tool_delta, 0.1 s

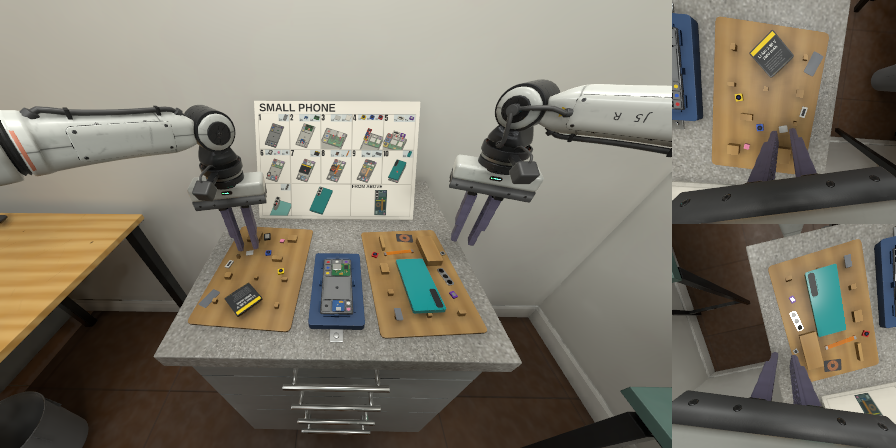R 274 351 378, -1 100 0, -93 -1 36, 22. L -202 389 394, 0 100 1, -98 0 -20, 21. Base. Head 0 40. Camera 419, 0 64 77, 100 0 0

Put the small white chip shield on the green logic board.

R500500500 L500500510500500500500 B500500500 E501500
